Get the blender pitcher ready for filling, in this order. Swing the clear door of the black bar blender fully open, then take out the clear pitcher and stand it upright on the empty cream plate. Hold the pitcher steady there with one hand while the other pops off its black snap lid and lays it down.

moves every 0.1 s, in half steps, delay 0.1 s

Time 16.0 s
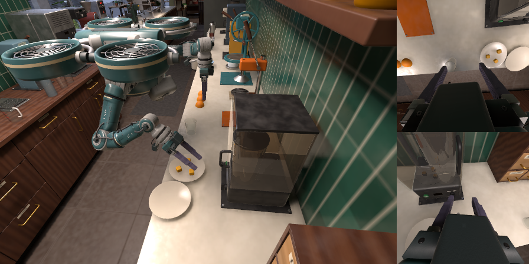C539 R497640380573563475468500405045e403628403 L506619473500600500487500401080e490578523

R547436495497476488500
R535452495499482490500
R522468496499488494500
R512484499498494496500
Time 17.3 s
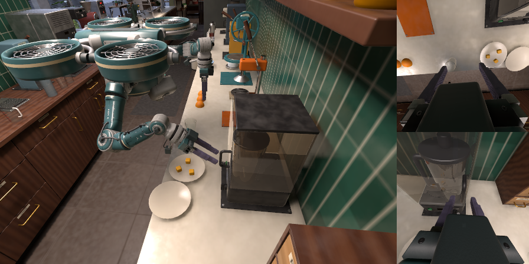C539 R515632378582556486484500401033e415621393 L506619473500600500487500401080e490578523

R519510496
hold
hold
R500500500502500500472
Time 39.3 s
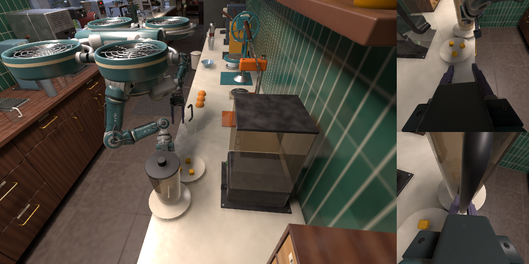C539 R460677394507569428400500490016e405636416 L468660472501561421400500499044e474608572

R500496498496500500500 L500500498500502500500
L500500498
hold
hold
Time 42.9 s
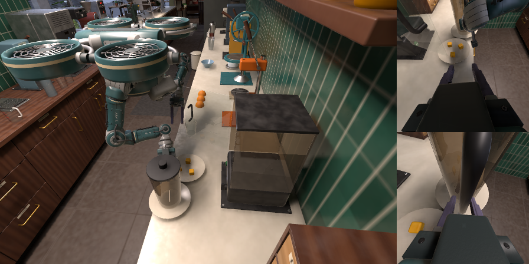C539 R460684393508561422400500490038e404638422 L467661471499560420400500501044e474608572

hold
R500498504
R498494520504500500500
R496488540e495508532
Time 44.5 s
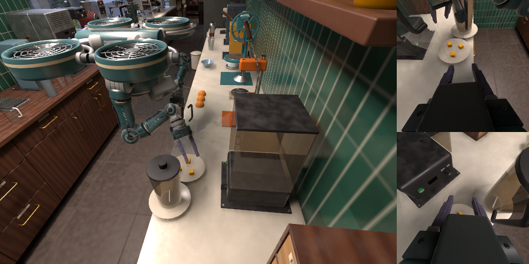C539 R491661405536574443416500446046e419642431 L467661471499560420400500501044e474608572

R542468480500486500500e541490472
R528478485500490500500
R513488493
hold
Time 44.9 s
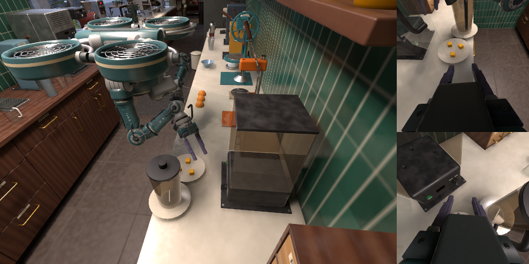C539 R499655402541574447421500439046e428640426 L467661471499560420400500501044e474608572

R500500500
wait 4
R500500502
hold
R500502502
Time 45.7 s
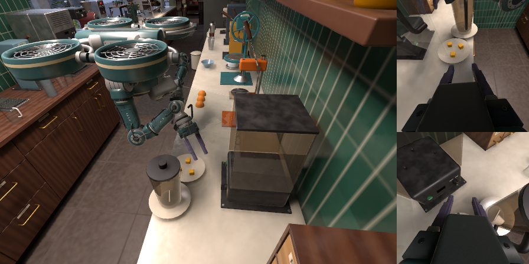C539 R499655402541574447421500439046e428640425 L467661471499560420400500501044e474608572

hold
hold
hold
R502498500
R508494503500496498500
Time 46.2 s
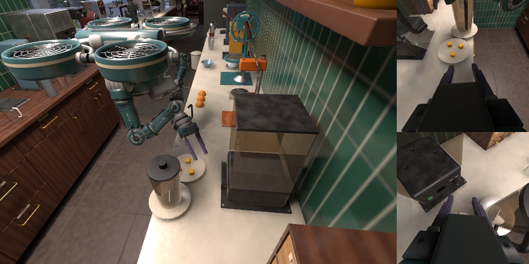C539 R499655402541574447421500439046e428640425 L467661471499560420400500501044e474608572

R520484504498492496500e510494485
R531472507495486493500e515490473
R543462510493480491500e522484462
R551454517493474489500e525480456
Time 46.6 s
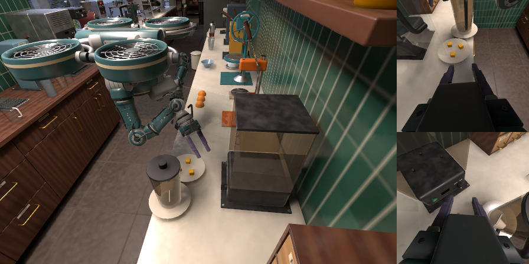C539 R503651403546572448425501434046e430639423 L467661471499560420400500501044e474608572

R556448520491470489500e530472447
R556442522489468489500e532464441
R552440521487464491500e533454433
R544440521484464494500e529446429
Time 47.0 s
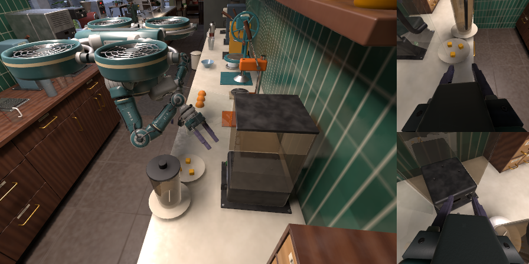C539 R514641407561565455440501420046e436634413 L467661471499560420400500501044e474608572

R533446513482464500500e526434426
R522452504481468506500e520424426
R507462491481472510500e509416427 L500500500
R494470477480478514500e499408430
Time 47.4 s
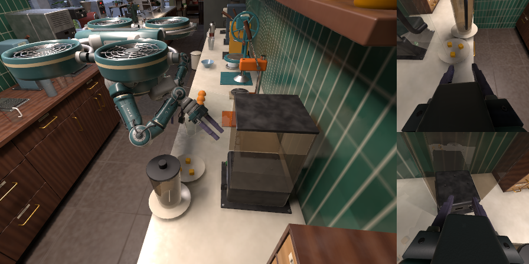C539 R520631409570560462460490409046e441622400 L467661471499560420400500501044e474608572

R478478460484486520500e485404432
R462484442487494525500e472402441
R445490430491504525500e457404447
R427496422495512526500e446410458
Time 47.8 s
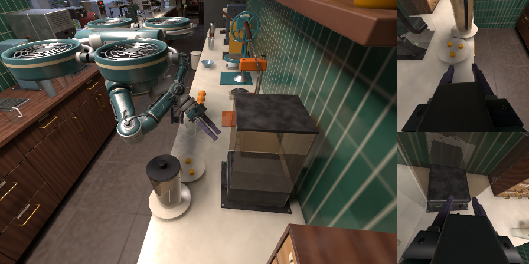C539 R515627400565565461469475408046e439604387 L467661471499560420400500501044e474608572

R414498419501520526500e435418467
R404502420509526527500e424430474
R397504429516532524500e423444486
R393508441520534520500e420454494
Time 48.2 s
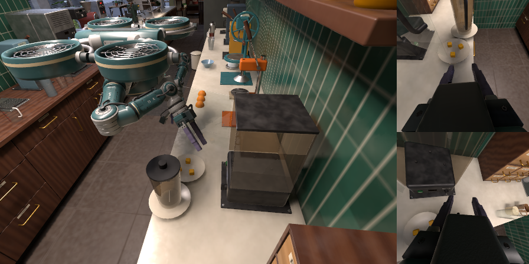C539 R498626385547576455462471412046e427587380 L467661471499560420400500501044e474608572

R394512457524536517500e422464500
R398514472529536513500e423478508 Le500502500
R407516487529534509500e429488511
R420516498530532505500e436496514
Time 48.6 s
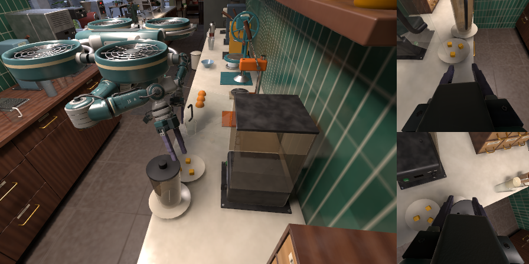C539 R477629377529587460444481419046e411580380 L467661471499560420400500501044e474608572

R433518507530528503500e444502514
R446516513528524503500e452506513
R458512514522518500500e465508513
R469510513516514500500e473506511
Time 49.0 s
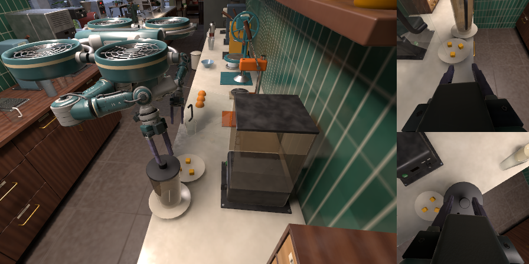C539 R465632378521594473430495428046e399580383 L467661471499560420400500501044e474608572

R481506510512510499500e485508507
Re494502503
R498500500
hold
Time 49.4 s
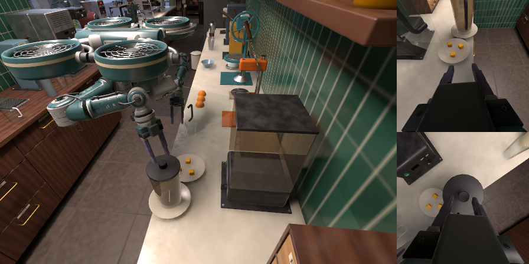C539 R461633380520596479426500432046e395581384 L467661471499560420400500501044e474608572

hold
L498498482496500500500
L494496461490502501500
R500500500 L489494433484504500500
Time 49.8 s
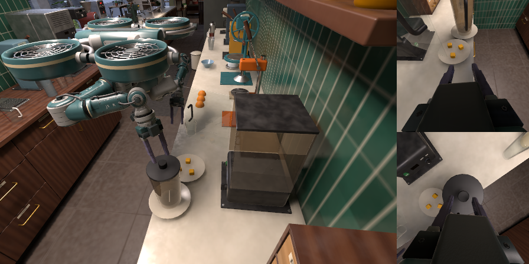C539 R461633380520596479426500432046e394581384 L467660469499559419400500501044e474608572

L487492412478506500500
L484490396476506500500
L483490392474506501500
L483490390476506502500
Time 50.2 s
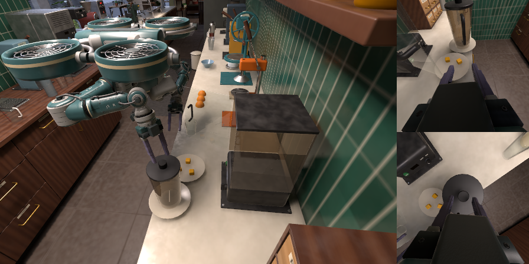C539 R461633380520596478426500432046e395581384 L464659452496547412400500505044e475617561

L483490390478504502500
L487490390480502500500
L489492392482498500500
L491494393488496501500
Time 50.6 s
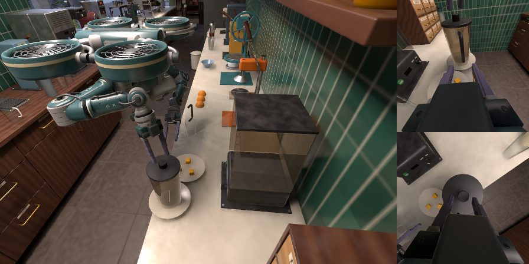C539 R461633380520596478426500432046e395580384 L461657430493533406400500508044e473626543

L492494397492494501500
L494496405
R500502500 L496498417496496500492
R502518496 L497500431
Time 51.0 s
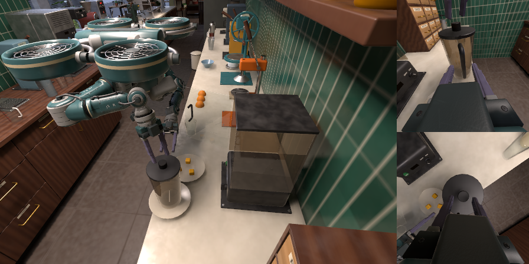C539 R461633380520596478426500432046e395580384 L460656411495528404400500505044e467629525

R505534494 L498500443
R505538492 L500500460
R505532494 L501500472
R502520496 L500502484
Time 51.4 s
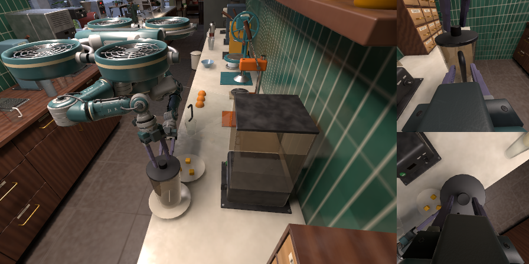C539 R462639379520596478426500432046e395580384 L459656401496527404400500504036e464627513

hold
L500500500
R500500500500500500460 L500500502500500500464
R500500500500500500460
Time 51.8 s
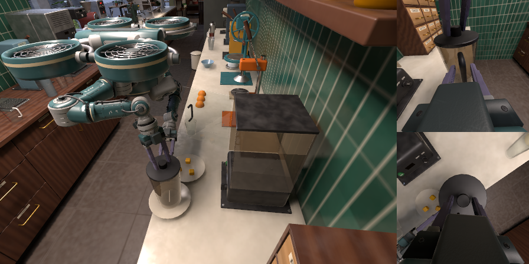C539 R462641379520596478426500432046e395580384 L459656399496527404400500504036e463626511

R500500500500500500460 L500500500
R500500500500500500460
R500500500500500500466
hold
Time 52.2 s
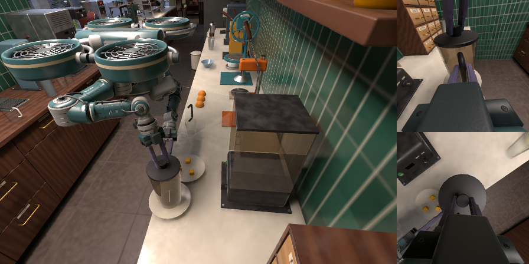C539 R462641379520596479426500432031e395580384 L459656399496527404400500504018e463626511

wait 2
R500496500
R500492500
R502484500
R502476500500498500500
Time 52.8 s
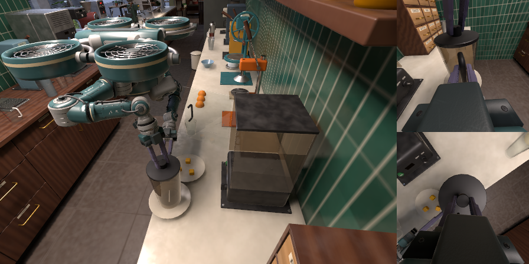C539 R462640379520596478426500433030e395580384 L459656399496527404400500504018e463627511

R500472500
R500470500
R498478500
hold
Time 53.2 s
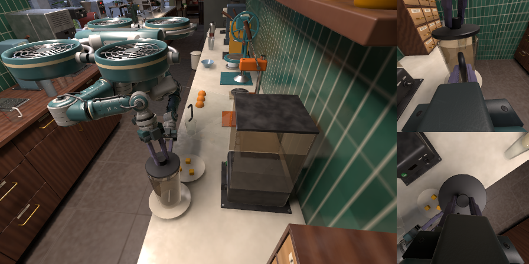C539 R462635379520596478427500432030e395580384 L460656399497527404400500504017e463627511

hold
hold
R520500504500502500500
R541500510500504500500
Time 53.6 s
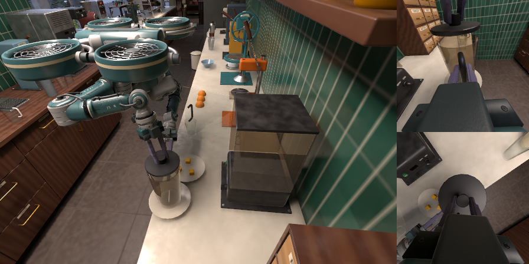C539 R462634379520596479427500432030e395580384 L459656399497527404400500504017e463627511

R569498517500506500500
R584498521500508500500
R598498526500510500500
R604500527498512498500
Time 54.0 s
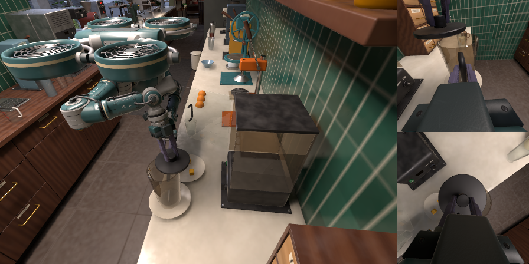C539 R474634381518596478424500435030e409581380 L459656399497527404400500504017e463627511

R606504529498512498500
R598516526500510498500e607508515
R572546519500508498500e571510515
R543578508
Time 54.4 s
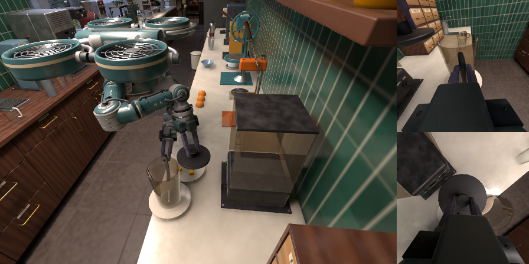C539 R494635387516596477419499441030e433583381 L459656399496527404400500504017e463627511

R518602504
R504610500
R498610500
R496610498
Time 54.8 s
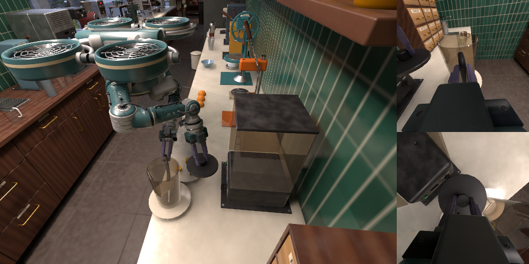C539 R500652388516596476418500443030e439588383 L459656399496527404400500504017e463627511

R498604500
R498596498
R498582498
R496566498
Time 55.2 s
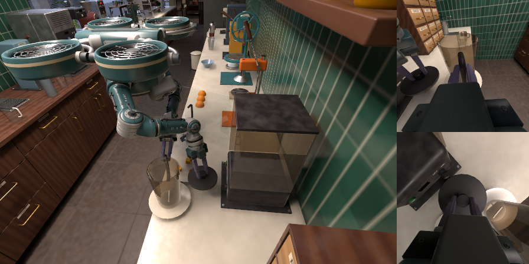C539 R500673388516596476418500443030e441595385 L459656399497527404400500504017e463627511

R500550500
R504540498
R510536499
R512534497e521510514
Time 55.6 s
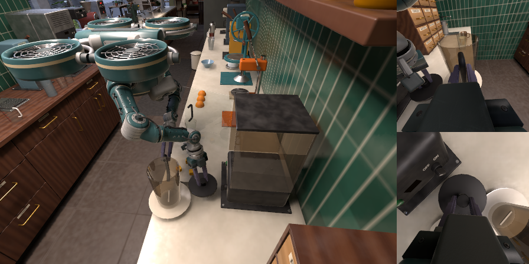C539 R500684388517596476418500443030e443600387 L459656399497527404400500504017e463627511

R512534497e522512516
R512532497
R506532501
R502528500
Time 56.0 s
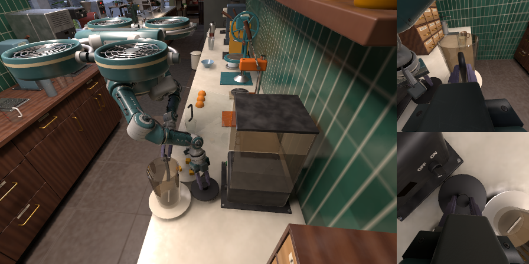C539 R502691388517596476418500443030e447603390 L459656399496527404400500504017e463626511

R500524500
R500518498
hold
R500502500
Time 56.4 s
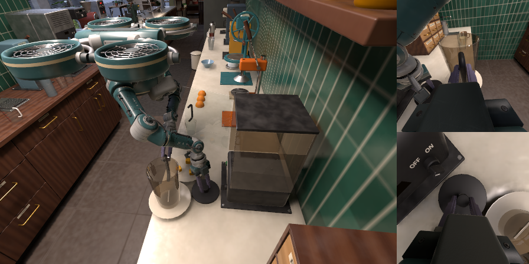C539 R503696388517596476418500443030e449606392 L460656399497527404400500504017e462627511

hold
hold
R500500500500500500519 L498500500502502500525
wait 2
L500500502
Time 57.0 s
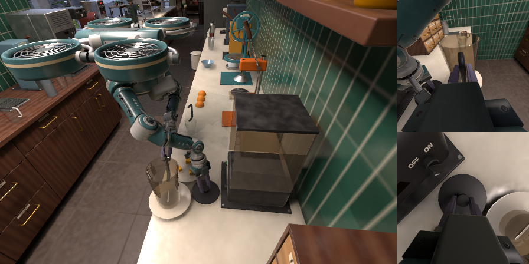C539 R503696388517596476418500443030e449606393 L459656399496528404400501504023e463626511

hold
hold
hold
hold
L501500510
